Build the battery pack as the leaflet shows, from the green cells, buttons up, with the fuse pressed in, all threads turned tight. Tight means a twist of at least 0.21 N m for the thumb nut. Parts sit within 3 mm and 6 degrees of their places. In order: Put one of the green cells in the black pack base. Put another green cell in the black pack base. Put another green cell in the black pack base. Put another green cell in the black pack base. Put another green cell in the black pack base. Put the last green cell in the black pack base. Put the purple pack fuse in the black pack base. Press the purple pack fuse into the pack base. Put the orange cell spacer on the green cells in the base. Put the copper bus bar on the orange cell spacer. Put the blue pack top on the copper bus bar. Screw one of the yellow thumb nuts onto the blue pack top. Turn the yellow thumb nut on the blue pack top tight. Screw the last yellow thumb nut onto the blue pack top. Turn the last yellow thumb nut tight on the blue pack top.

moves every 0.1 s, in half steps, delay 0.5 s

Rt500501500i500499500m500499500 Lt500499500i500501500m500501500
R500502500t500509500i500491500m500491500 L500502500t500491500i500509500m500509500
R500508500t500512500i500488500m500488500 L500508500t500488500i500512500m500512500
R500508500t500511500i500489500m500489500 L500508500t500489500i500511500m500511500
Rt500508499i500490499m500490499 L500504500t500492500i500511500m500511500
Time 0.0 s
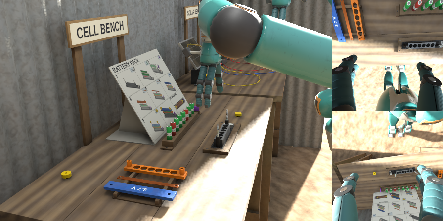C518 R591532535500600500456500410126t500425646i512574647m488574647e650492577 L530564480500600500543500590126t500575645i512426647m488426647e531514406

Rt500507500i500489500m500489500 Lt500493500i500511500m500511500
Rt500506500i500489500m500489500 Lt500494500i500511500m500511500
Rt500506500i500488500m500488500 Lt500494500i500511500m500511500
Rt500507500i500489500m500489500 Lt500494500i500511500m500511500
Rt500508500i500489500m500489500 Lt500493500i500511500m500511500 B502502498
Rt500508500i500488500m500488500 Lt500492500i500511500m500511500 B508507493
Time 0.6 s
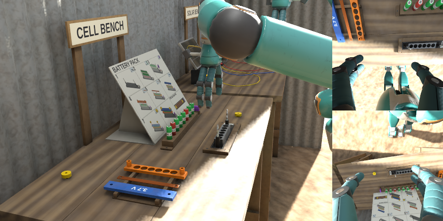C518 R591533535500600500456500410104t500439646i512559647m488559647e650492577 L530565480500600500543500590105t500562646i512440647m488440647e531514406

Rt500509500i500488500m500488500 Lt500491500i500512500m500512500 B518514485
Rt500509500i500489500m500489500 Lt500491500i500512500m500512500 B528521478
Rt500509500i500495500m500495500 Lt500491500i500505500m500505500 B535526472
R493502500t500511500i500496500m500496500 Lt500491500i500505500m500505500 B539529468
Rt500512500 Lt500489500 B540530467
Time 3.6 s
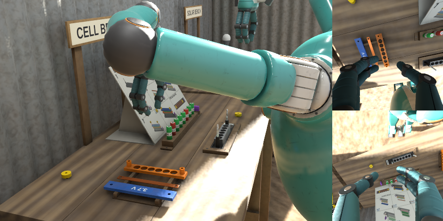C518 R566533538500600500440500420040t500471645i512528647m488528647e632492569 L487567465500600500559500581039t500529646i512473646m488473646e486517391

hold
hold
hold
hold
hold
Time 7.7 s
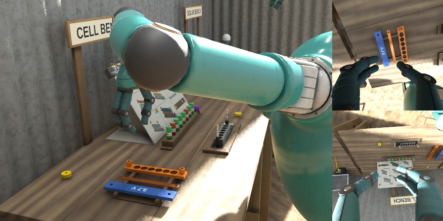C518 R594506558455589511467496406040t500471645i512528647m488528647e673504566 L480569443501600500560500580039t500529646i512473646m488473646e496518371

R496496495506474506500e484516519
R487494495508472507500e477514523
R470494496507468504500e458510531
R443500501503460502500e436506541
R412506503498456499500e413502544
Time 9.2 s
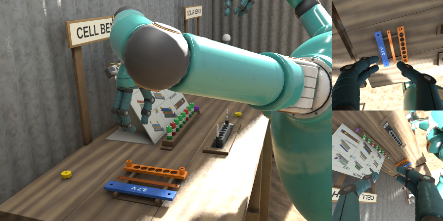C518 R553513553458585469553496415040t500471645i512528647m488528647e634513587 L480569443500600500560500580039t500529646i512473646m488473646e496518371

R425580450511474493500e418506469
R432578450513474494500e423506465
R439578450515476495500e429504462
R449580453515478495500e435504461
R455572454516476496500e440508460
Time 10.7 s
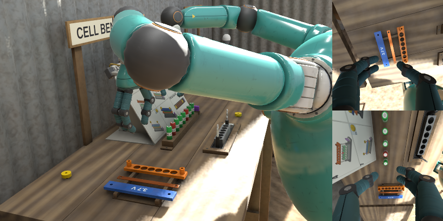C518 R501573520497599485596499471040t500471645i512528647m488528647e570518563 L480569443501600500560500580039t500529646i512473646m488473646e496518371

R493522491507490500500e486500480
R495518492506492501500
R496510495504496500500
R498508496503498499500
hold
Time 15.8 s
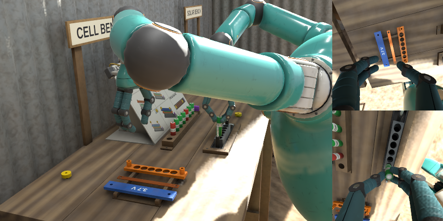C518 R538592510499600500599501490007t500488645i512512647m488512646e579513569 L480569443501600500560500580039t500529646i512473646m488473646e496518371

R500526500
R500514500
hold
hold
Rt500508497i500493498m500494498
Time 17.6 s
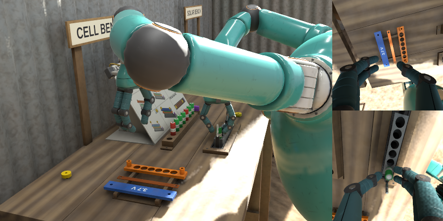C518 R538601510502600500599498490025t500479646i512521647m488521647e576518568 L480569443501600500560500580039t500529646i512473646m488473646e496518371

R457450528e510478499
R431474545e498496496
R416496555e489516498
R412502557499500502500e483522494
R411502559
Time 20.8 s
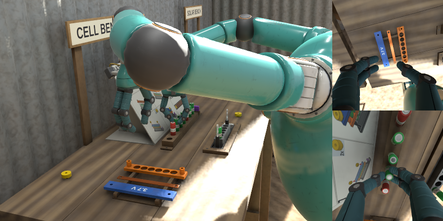C518 R504600533501600500600499490007t500488645i512511646m488513646e569526565 L480569443501600500560500580039t500529646i512473646m488473646e496518371

R587496456499500497500e530472516
R585498455
R579504461
R570506465501500498500
R554510472
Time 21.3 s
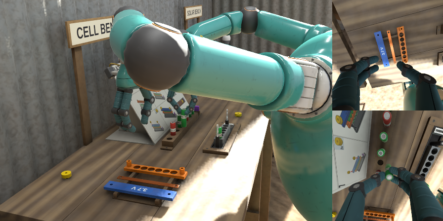C518 R513590529500600500599500490007t500488645i512511646m488513646e575519568 L480569443501600500560500580039t500529646i512473646m488473646e496518371

R537510480
R520506491
hold
R500500500499500497500
hold
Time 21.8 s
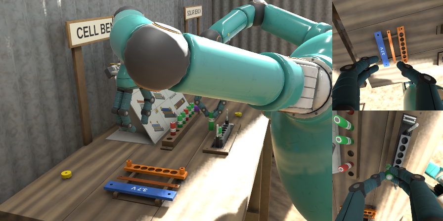C518 R535590517501600500599499490007t500488645i512511646m488513646e582514572 L480569443501600500560500580039t500529646i512473646m488473646e496518371

hold
R499504502498500499500
R498510503497500498500
R500520504
R499532502
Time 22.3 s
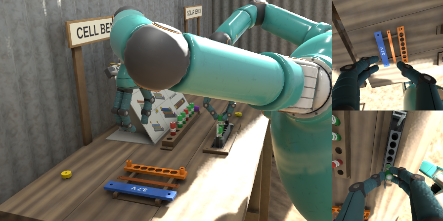C518 R540592515502600500599498490007t500488645i512511646m488513646e582514572 L480569443501600500560500580039t500529646i512473646m488473646e496518371

R500536500
R500532500
R500520500
hold
hold
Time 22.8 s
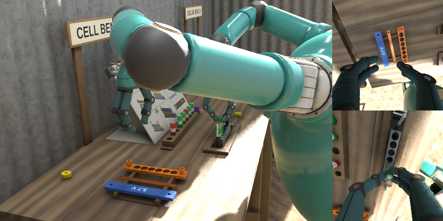C518 R540594515504600499599496490007t500488645i512511646m488513646e582516573 L480569443501600500560500580039t500529646i512473646m488473646e496518371

Rt500511495i500492497m500490496
Rt500504499i500497499m500496499
Rt500499500i500501500m500501500
Rt500498500i500502500m500502500
Rt500497500i500503500m500503500
Rt500496500i500504500m500504500
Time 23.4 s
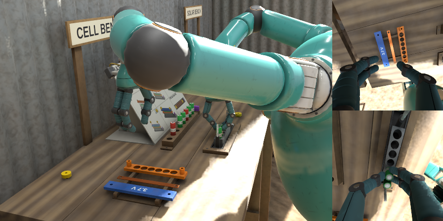C518 R540600515504600499599496490007t500488645i512511646m488514647e580519573 L480569443501600500560500580039t500529646i512473646m488473646e496518371

Rt500493500i500509500m500507500
Rt500494500
Ri500505500m500503500
Rt500498500
R500496500m500499500
R500476500e507482500
R499454502e513470498
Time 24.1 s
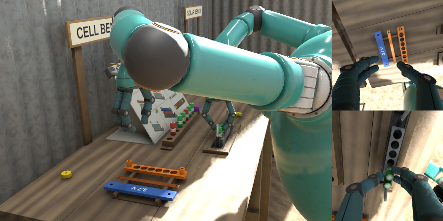C518 R540600515504600499599496490021t500481645i512518647m488520647e580519573 L480569443501600500560500580039t500529646i512473646m488473646e496518371

R487440511e518466501
R471440525
R448462541500500500500
R426486558501500503500
R419502566
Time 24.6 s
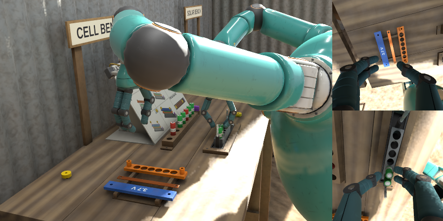C518 R540597515503600499599496490026t500478645i512521647m488521647e581518573 L480569443501600500560500580039t500529646i512473646m488473646e496518371

R416502566
R417504564501500503500
R422508560e473518484
R446530543e476520486
R471550522
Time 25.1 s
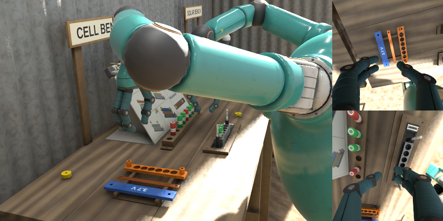C518 R527587526502600499599497490026t500478645i512521647m488521647e583514573 L480569443500600500560500580039t500529646i512473646m488473646e496518371

R488556509
R496548502
R501528498501500503500
hold
hold
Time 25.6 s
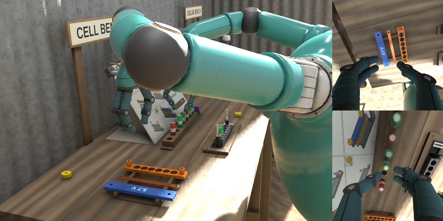C518 R508592541502600499599498490026t500478645i512521647m488521647e576520569 L480569443500600500560500580039t500529646i512473646m488473646e496518371

hold
Rt500504500i500496500m500495500
Rt500505500i500495500
Rt500505500i500495500m500495500
Rt500505500i500495500m500494500
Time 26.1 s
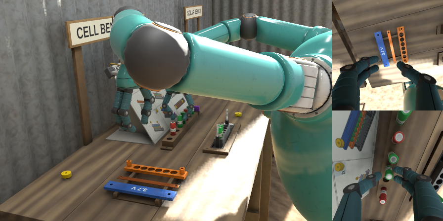C518 R507600541500600500599499490026t500478645i512521647m488521647e574526570 L480569443501600500560500580039t500529646i512473646m488473646e496518371

Rt500505500i500495500m500495500
Rt500505500i500495500m500494500
Rt500499500i500495500m500494500
Rt500504498i500497498m500497498
Rt500510495i500493496m500493496
Rt500517492i500490495m500490495
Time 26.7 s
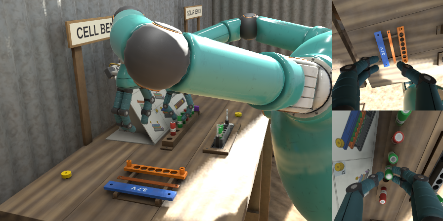C518 R507600541500600500599499490015t500484645i512516647m488515647e574526570 L480569443501600500560500580039t500529646i512473646m488473646e496518371

R500496500t500517493
R500480500t500515493
R503462499t500514494i500489496m500489496
R521454492m500489495
R545460480501500498500
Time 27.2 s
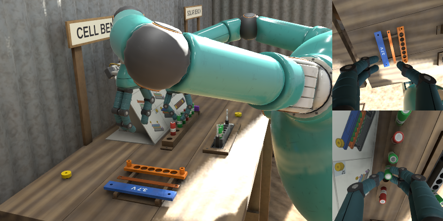C518 R508600541501600500599499490009t500486645i512513646m488511646e574526570 L480569443501600500560500580039t500529646i512473646m488473646e496518371

R566474465
R577490453
R580496448499500497500
R579498447
R573502448499500497500e517482506
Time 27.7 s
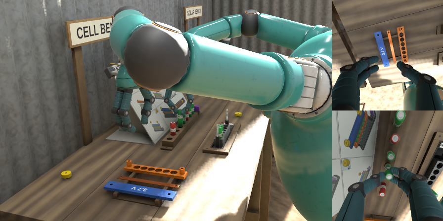C518 R509593541500600500599500490007t500488645i512513646m488512646e576522570 L480569443501600500560500580039t500529646i512473646m488473646e496518371

R566506456e514484504
R554508469e509490501
R537510480
R520508491
R507504497499500497500
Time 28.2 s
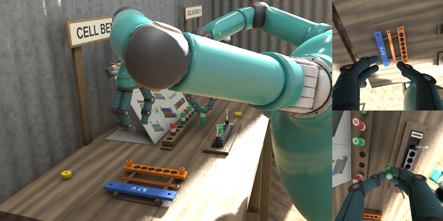C518 R529590528502600500599498490007t500488645i512513646m488511646e584516575 L480569443501600500560500580039t500529646i512473646m488473646e496518371

R500500500
hold
hold
R500504500498500499500
R501508498
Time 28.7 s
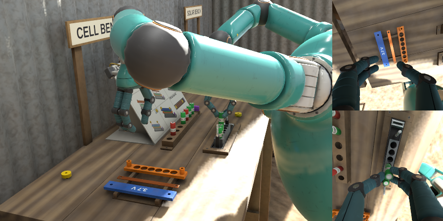C518 R542592520502600500599498490007t500488645i512513646m488511646e587514575 L480569443501600500560500580039t500529646i512473646m488473646e497517371

R501520498
R500532500
R500536500
R500532500
R500520500
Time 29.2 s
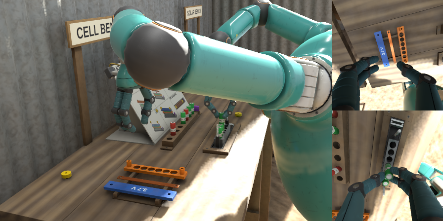C518 R542592520504600499599496490007t500488645i512513646m488511646e587514575 L480569443501600500560500580039t500529646i512473646m488473646e497517371

R500506500499500502500
hold
R500500500
Rt500511496i500491497m500492497
Rt500504499i500497499m500497499
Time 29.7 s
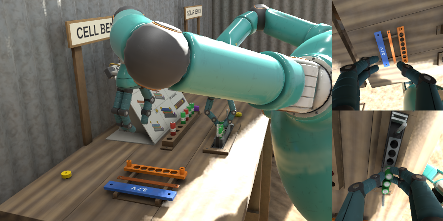C518 R542600520504600499599496490007t500488645i512513646m488511646e585518576 L480569443501600500560500580039t500529646i512473646m488473646e497517371

Rt500499500i500501500m500501500
Rt500498500i500502500m500502500
Rt500497500i500503500m500503500
Rt500496500i500504500m500504500
Rt500493500i500507500m500508500
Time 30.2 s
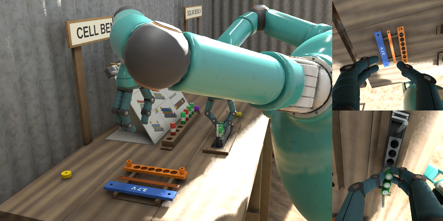C518 R542600520503600498599497490008t500487645i512513646m488512646e585519576 L480569443501600500560500580039t500529646i512473646m488473646e497517371

Ri500505500m500506500
hold
hold
R500496500
R500480500
R499460502
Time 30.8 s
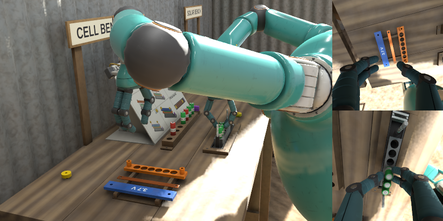C518 R542600520503600498599497490018t500482645i512518646m488517646e585519576 L480569443501600500560500580039t500529646i512473646m488473646e497517371

R494442506
R486436512
R463458534
R441484556e498500499
R433498565502500501500
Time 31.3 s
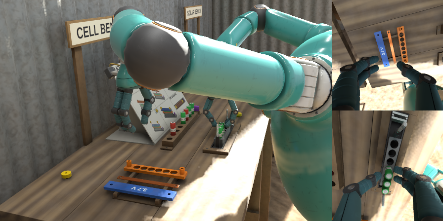C518 R542599520503600498599497490026t500478645i512521646m488521647e585518576 L480569443501600500560500580039t500529646i512473646m488473646e497517371

R430500566
R430502566501500503500
R431504564501500503500
R435508561
R441516556502500504500
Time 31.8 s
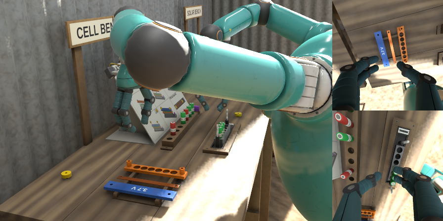C518 R534587527503600498599497490026t500478645i512521646m488521647e588514576 L480569443501600500560500580039t500529646i512473646m488473646e496517371

R462536536
R484550516
R495550504
R499540502
R500524500
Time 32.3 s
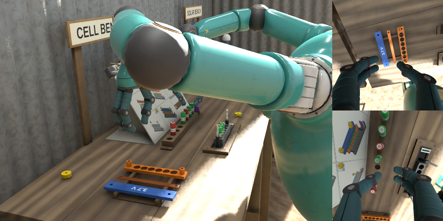C518 R516588545502600499599498490026t500478645i512521646m488521647e583519574 L480569443500600500560500580039t500529646i512473646m488473646e496518371

hold
hold
hold
Rt500504500i500495500m500495500
hold
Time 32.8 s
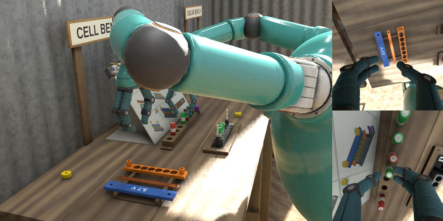C518 R511599551500600500599500490026t500478645i512521646m488521647e580526574 L480569443501600500560500580039t500529646i512473646m488473646e496518371

Rt500504500m500495500
Rt500504500i500495500m500495500
Rt500504500i500495500m500495500
Rt500504500i500495500m500495500
Rt500504500i500495500m500495500
Rt500502499i500498499m500498499
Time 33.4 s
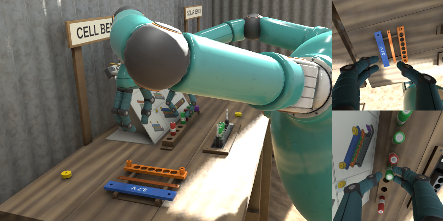C518 R511600551500600500599500490020t500481645i512518647m488518647e579527574 L480569443501600500560500580039t500529646i512473646m488473646e496518371

Rt500508496i500494497m500494497
Rt500514493i500490495m500490495
R500488500t500515493i500489495m500489495e499488497
R501468498i500489496e502478497
R514456492m500489496e512474503
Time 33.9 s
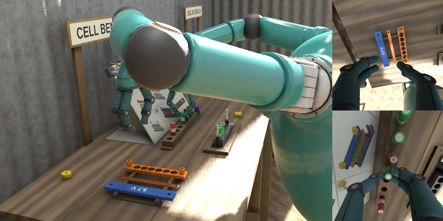C518 R511600551500600500599500490011t500485646i512513647m488513647e580526574 L480569443501600500560500580039t500529646i512473646m488473646e496518371

R536458482e526470511
R556468468499500497500
R569484451
R572492438
R574498435499500497500
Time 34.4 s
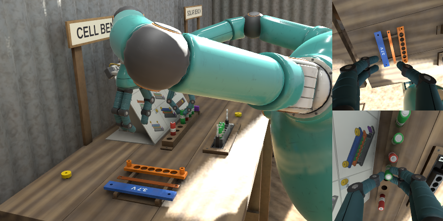C518 R511597551500600500599500490008t500487644i512512646m488511646e580524574 L480569443501600500560500580039t500529646i512473646m488473646e496518371

R572500438
R567504442498500496500e512482500
R557508455e509488501
R545510471
R530510485
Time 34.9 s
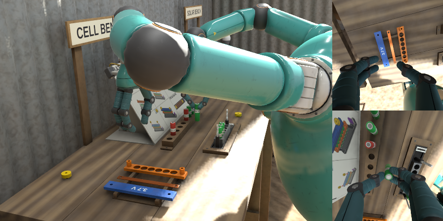C518 R525590540501600500599499490008t500487644i512512646m488511646e588517577 L480569443501600500560500580039t500529646i512473646m488473646e496518371

R513504494
hold
hold
hold
R502502501502500501500
